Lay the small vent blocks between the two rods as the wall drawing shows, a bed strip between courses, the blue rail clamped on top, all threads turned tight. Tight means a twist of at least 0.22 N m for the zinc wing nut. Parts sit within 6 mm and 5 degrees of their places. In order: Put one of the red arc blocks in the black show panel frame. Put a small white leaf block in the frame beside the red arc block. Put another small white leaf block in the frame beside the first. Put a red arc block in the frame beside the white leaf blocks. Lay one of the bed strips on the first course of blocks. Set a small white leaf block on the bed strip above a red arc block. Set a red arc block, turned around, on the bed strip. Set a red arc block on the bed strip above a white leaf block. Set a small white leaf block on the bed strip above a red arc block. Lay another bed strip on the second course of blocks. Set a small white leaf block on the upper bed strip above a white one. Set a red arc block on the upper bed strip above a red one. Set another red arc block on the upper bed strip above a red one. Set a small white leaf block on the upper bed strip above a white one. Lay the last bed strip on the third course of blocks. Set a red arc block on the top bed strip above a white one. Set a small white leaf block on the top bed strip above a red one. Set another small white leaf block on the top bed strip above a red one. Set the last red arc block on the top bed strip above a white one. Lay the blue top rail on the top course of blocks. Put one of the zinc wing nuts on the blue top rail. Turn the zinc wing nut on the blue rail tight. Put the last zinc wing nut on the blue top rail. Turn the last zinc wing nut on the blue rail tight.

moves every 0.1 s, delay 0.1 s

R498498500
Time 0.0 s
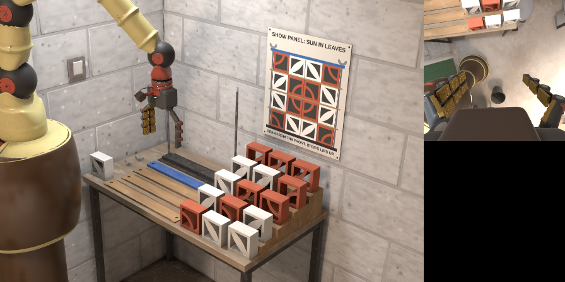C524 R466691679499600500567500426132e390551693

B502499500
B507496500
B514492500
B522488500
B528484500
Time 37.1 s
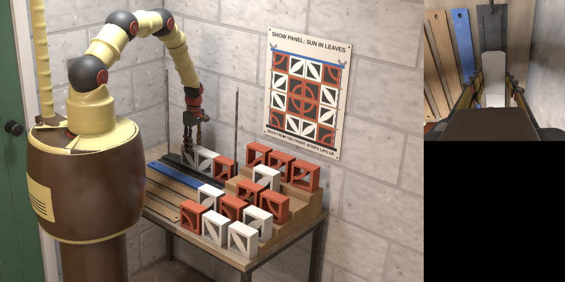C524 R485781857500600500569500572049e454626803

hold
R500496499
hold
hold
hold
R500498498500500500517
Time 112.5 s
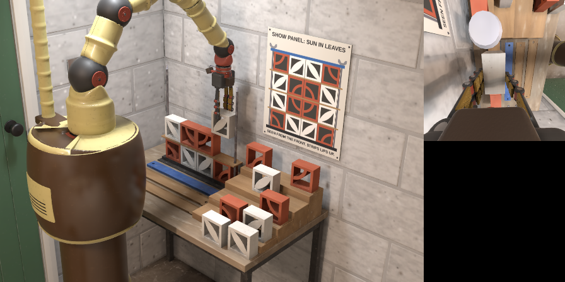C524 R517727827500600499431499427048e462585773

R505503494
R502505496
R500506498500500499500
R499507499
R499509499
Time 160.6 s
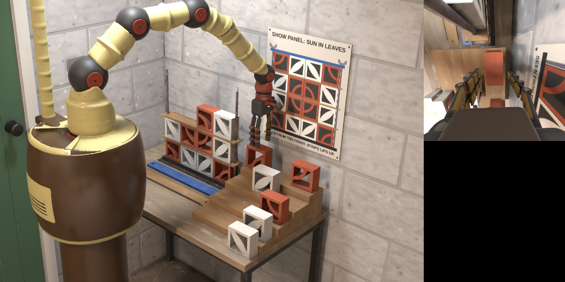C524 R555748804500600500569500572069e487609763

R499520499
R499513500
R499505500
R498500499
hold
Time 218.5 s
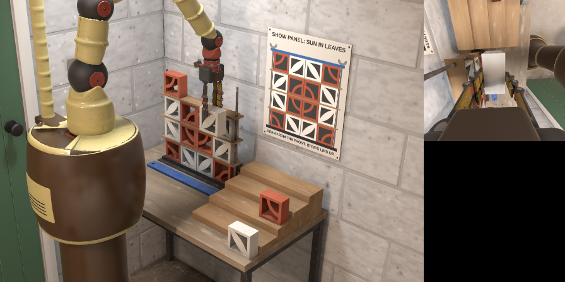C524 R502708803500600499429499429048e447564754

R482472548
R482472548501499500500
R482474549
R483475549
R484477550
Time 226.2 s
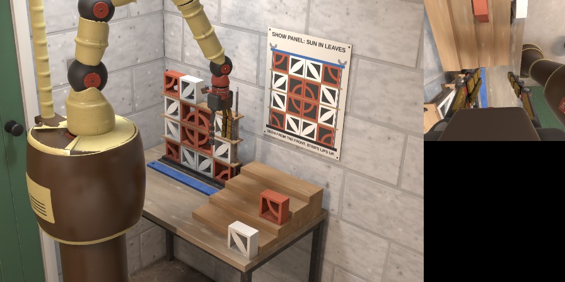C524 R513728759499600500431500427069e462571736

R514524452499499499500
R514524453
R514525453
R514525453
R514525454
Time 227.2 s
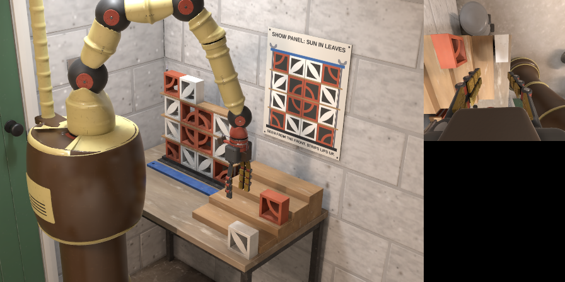C524 R528757710499600500432500427069e485594710

R507531474
R505527483
R502521492
R501514497
R500506500
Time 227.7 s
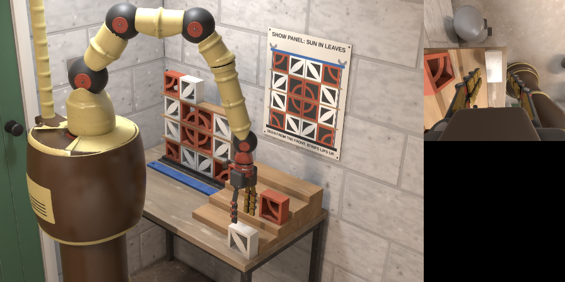C524 R531772700499600500433499426069e491606704

R499501500
hold
hold
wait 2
R498498501
R498498502
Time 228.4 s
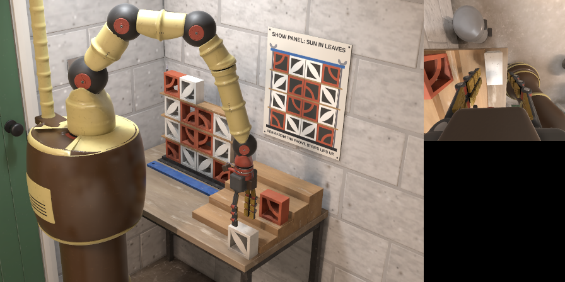C524 R531774700500600500433500426069e492607704

hold
hold
hold
R498506500
R498514500
R498522501
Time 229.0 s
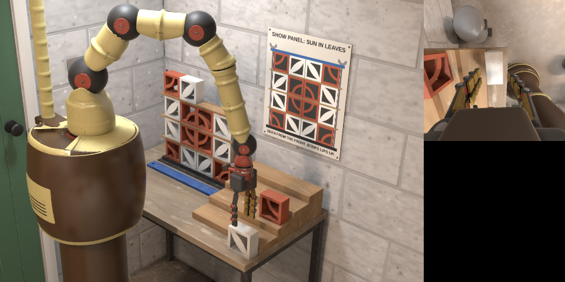C524 R531776700500600500433499426069e493610704

R499523501
R498520500
R499513500
R498505500
R498500500
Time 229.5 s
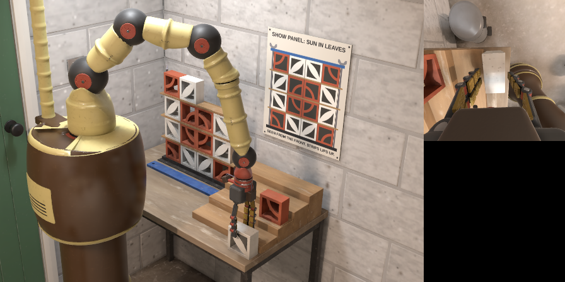C524 R531786701499600500433499426069e496618704

hold
R499499500500500500469
R499499500
hold
hold
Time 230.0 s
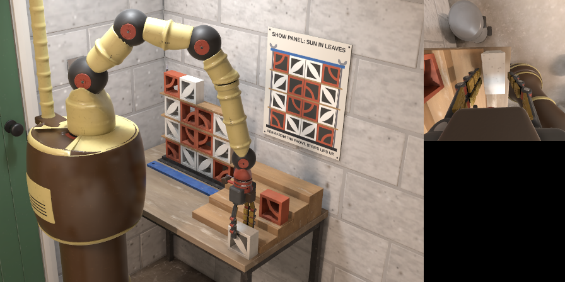C524 R531786701499600500433499426069e496618704

hold
hold
hold
hold
hold
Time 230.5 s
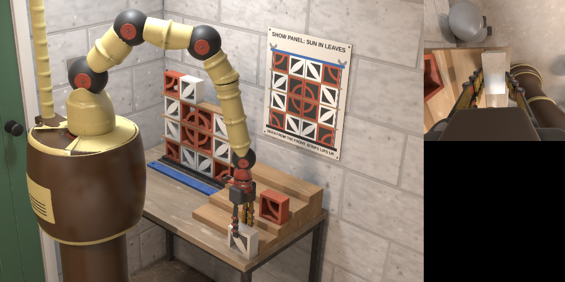C524 R530786701500600500433499426049e496618704

hold
hold
hold
R499497500
R499491500
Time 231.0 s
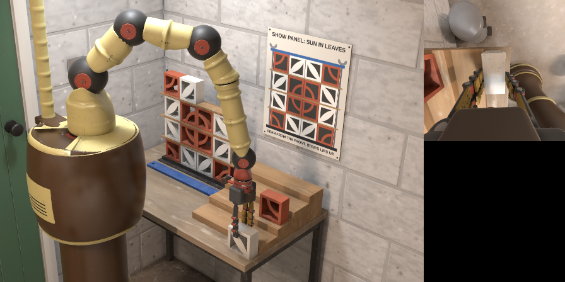C524 R530786701500600500433499426049e496618704

R499483500
R500472500
R498463502
R497457510
R495456519
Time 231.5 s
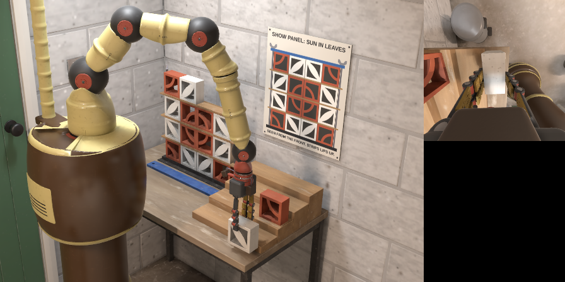C524 R530775701500600500433500426048e491606706

R493457530
R491458537
R490460542
R489462544
R488465546501501500500
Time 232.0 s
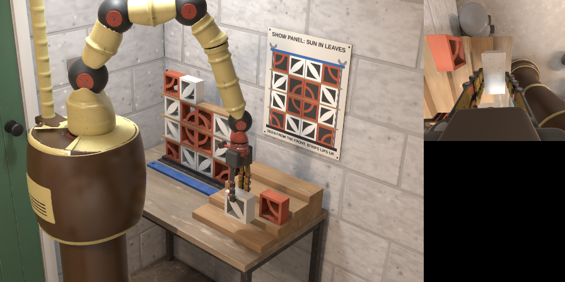C524 R526755719500600499433499426048e481589719

R489465546
R488466547
R488467548
R487468548
R489467548
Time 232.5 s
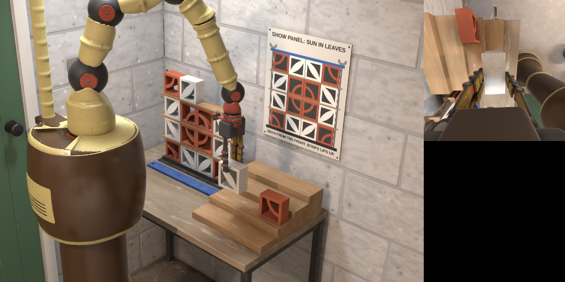C524 R521739743500600499432499427048e469577732

R488467548
R488468548500501500500
R488468548
R489468549
R489468549
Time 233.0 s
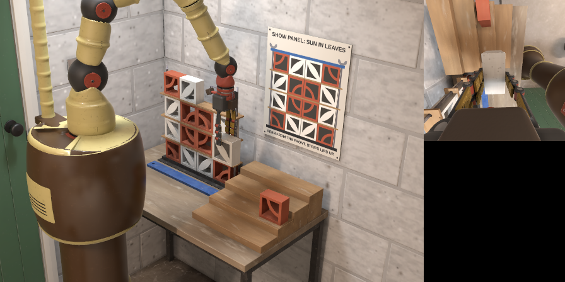C524 R515723768500600499431499427048e458569742

R489468549
R488468548
R489468548
R489469549
R489469549
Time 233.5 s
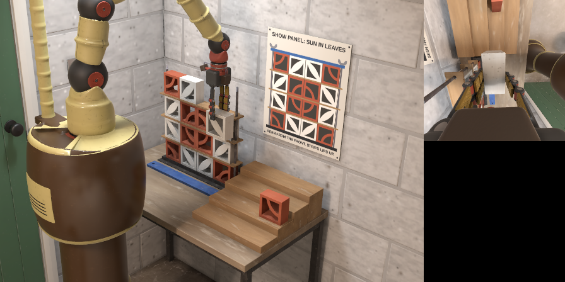C524 R510708794500600499431499427048e449564750

R490470549
R491471550
R491472551
R492475550
R493480548
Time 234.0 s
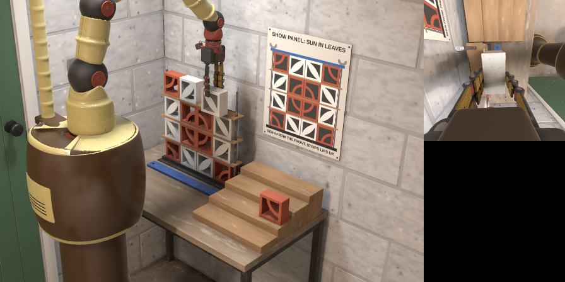C524 R505695820500600498431499427048e445564760

R494486544
R496497536
R497505527
R498511514
R499510505
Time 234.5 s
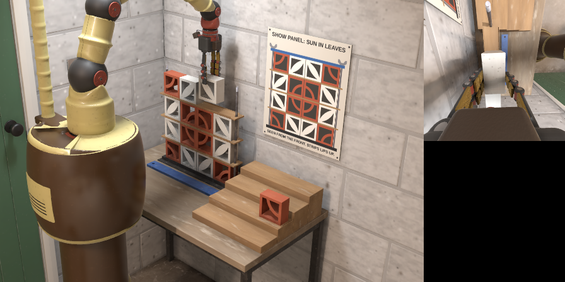C524 R502694841500600499431499427048e446570770

R500506499
hold
hold
hold
hold
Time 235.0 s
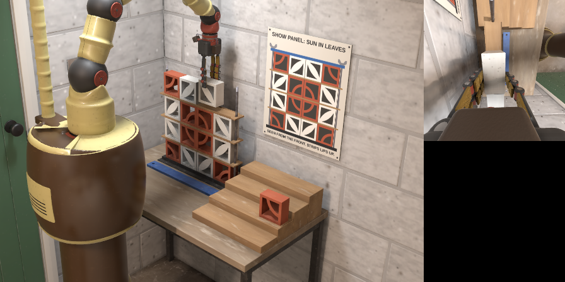C524 R502697841500600499431499427048e447571771

hold
R500496497
R500496496
hold
hold
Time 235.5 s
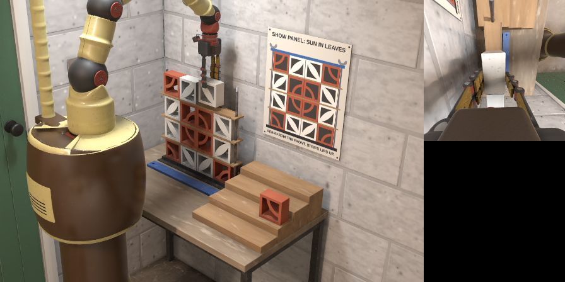C524 R502697841500600499431499427048e447571771

hold
R498498501
R496501503500501500500
R494502504
R494503503
R496503501
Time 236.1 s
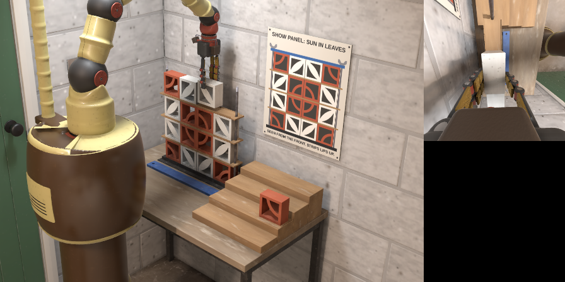C524 R501699843500600499431499428048e447572772

R498504500
R499502499
R500501498
hold
R500498498
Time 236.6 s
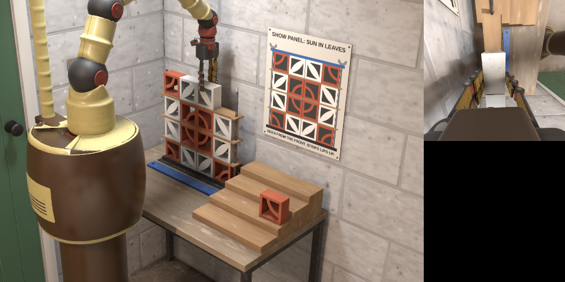C524 R500702843500600499431499428048e447573773

hold
hold
R500496498
hold
hold
hold
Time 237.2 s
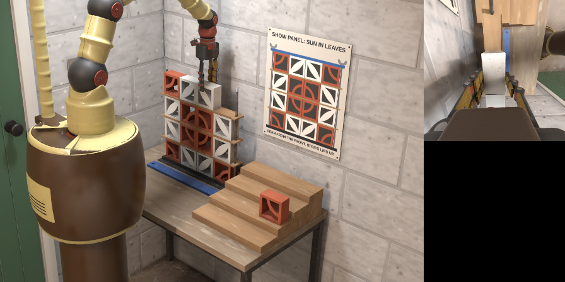C524 R500702843500600499431499428048e447573773

hold
hold
hold
hold
R500498498500500500517
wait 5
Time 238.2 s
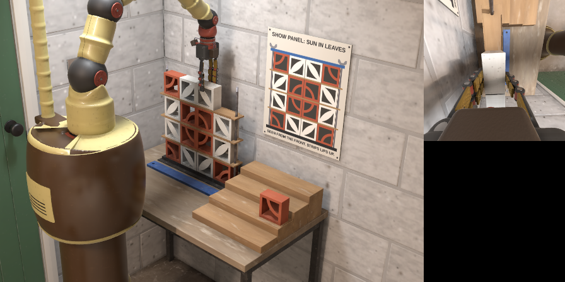C524 R500702843500600499431499428055e447573773

hold
hold
R499497498
R499491498
R500484498
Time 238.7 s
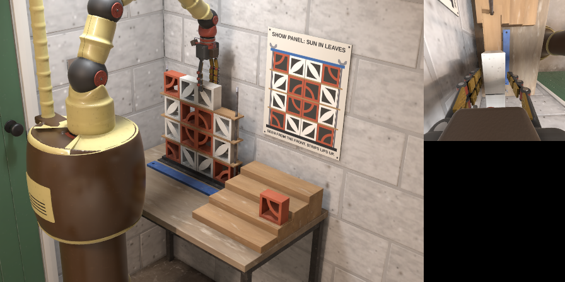C524 R500701843500600499431499428066e447573773

R500477497
R501475493500500500503
R502476483
R505480471
R507488458
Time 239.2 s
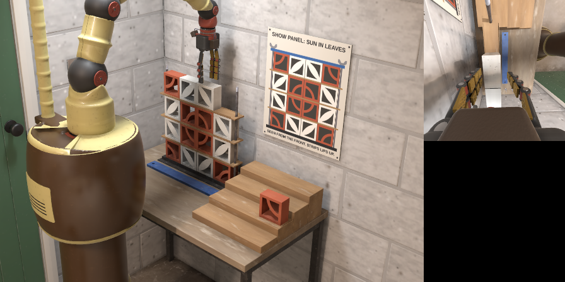C524 R501690837500600499431500428066e444566766

R510496449
R511504447
R512508448
R513513449
R516515451
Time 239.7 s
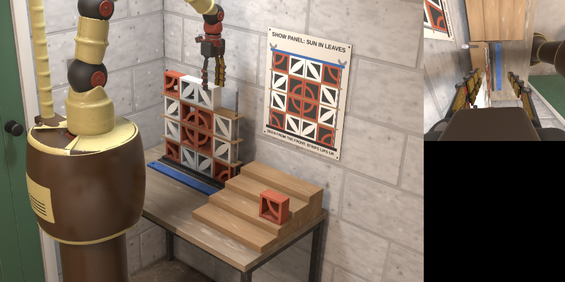C524 R507693811500600500431500428069e445561753

R519518453
R522521455
R525523457
R526524458499499499500
R528524460500499499500
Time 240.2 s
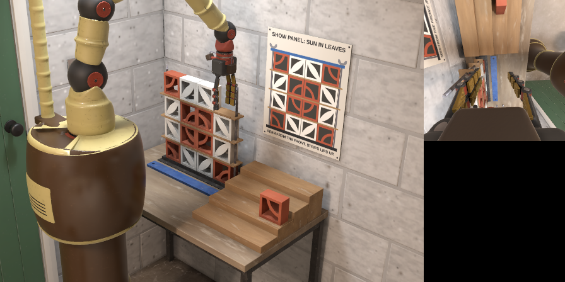C524 R519705788499600500431499428069e453564746

R527525461
R527526462
R528526462499499499500
R528525463
R528526463
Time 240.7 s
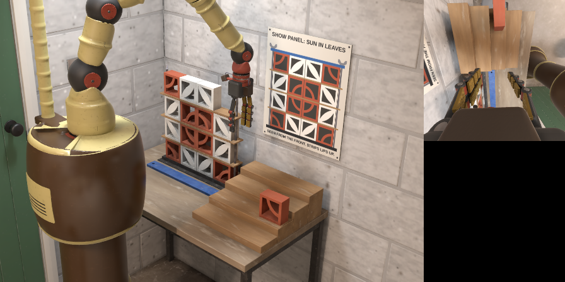C524 R533719768499600500432499427069e467573740

R528527463
R527527463
R527527464
R526528465500499499500
R526530466
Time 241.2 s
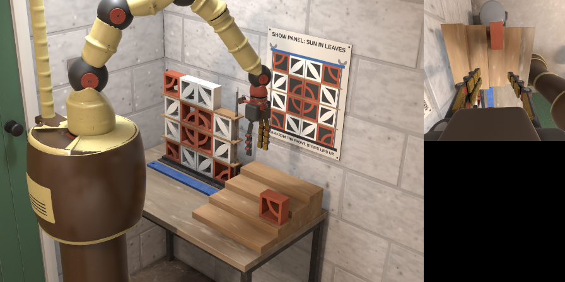C524 R548734748499600500432499426069e482585732

R525531468
R523532471
R520532475
R515530481
R510526488
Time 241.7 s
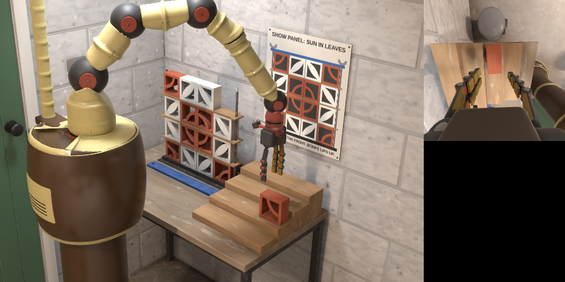C524 R560752734498600500432499426069e494601725

R504520495
R501514498
R499506500
hold
hold
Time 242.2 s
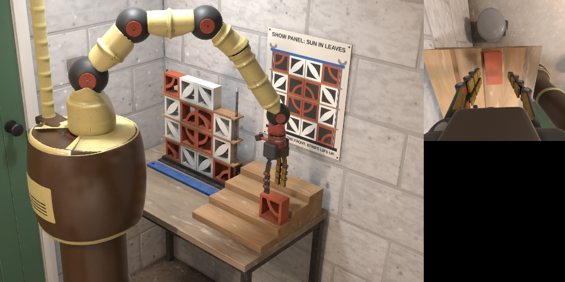C524 R561759732499600500433500426069e496607725

R499498500
hold
hold
R498498501
R498498502
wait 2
